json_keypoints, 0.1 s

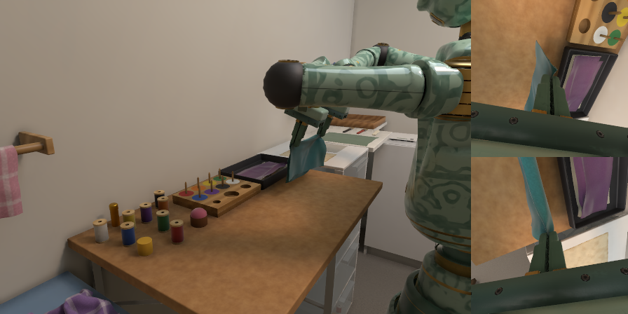R 447 -82 1030, 30 -1 -95, 95 -1 30, 2. L 451 116 1032, 31 -1 -95, 95 -3 31, 2. Base. Camera 49 958 1238, 58 -77 -26, -80 -59 -1
{"right": {"points": [410.8, -80.9, 1144.4, 436.8, -82.1, 1026.7, 457.9, -82.4, 1033.4]}, "left": {"points": [413.1, 117.4, 1146.1, 461.0, 115.4, 1035.6, 440.0, 115.9, 1028.7]}, "base": [0.0, 0.0, 0.000]}

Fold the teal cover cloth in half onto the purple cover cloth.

{"right": {"points": [419.3, -83.3, 1146.4, 447.7, -84.4, 1029.4, 466.7, -84.7, 1035.7]}, "left": {"points": [420.0, 115.0, 1147.6, 469.3, 113.0, 1037.6, 448.4, 113.6, 1030.5]}, "base": [0.1, 0.1, 0.000]}
